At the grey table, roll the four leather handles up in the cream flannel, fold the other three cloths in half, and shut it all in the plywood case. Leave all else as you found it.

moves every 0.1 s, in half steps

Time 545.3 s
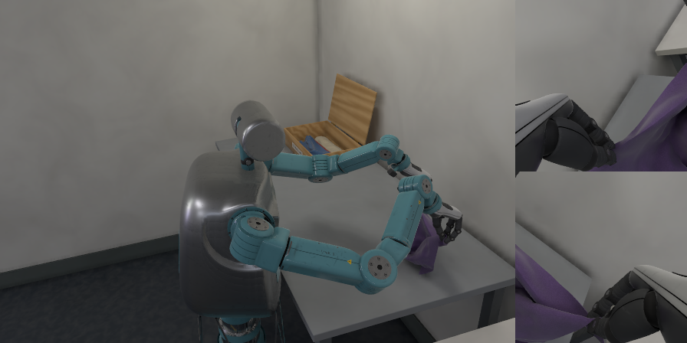C526 R620691508504600500599496510000t514542624i522551625m502546625e552672451 L620691564503600500400503509000t515460626i521449626m502451625e540676604

R487464500 L483464502500496500500
R488464499 L483464502
R487466498e505478496 L482464504500496500500
R486466499 L480464503
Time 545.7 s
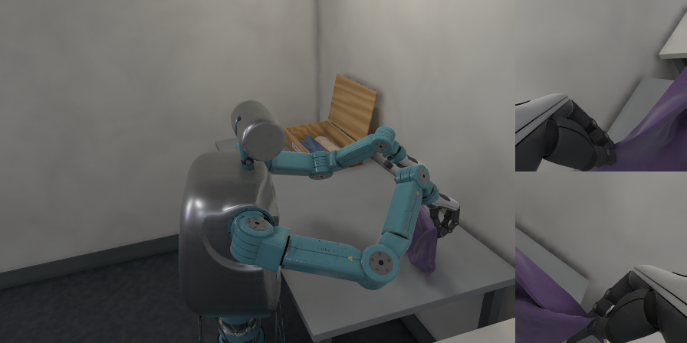C526 R617684508504600500599496509000t514542624i522551625m502546625e553669451 L616684565504600500400504506000t515460626i521449626m502451625e541674606

R486464499499498502500 L480464503500498500500
R486464499 L480466503500498500500
R487464500500498500500 L480464503500496500500
R486466499500498500500 L480464503
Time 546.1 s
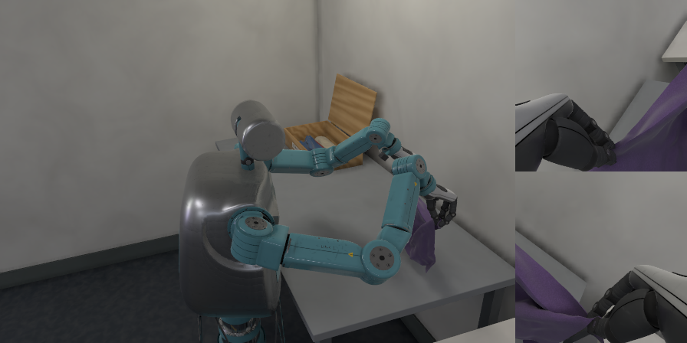C526 R614676508504600500599496511000t514542624i522551625m502546625e554665451 L612676565504600500400504504000t515460626i521449626m502451625e541671607

R486464499 L480464503502498501500
R486464499500498500500 L480466503502498501500
R484466501 L480466503500496500500
R486466499500498500500 L480466503
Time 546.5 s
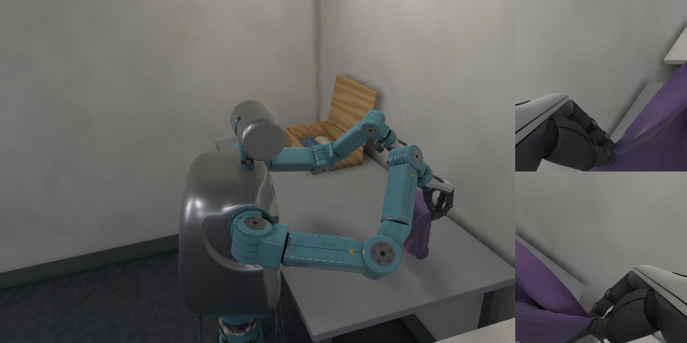C526 R611669508504600500599496512000t514542624i522551625m502546625e555661451 L607669566504600500400504502000t515460626i521449626m502451625e542668607

R486466499 L482466501500498500500
R488472499 L486472502e504478505
R493482500 L490482500500498500500e501480508
R497492500
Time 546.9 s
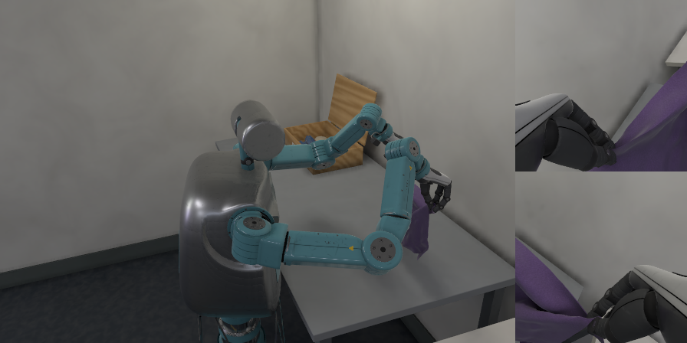C526 R609664508504600500599496513000t514542624i522551625m502546625e555658451 L605664566504600500400504501000t515460626i521449626m502451625e543664609

L499498502
hold
L500500500
hold
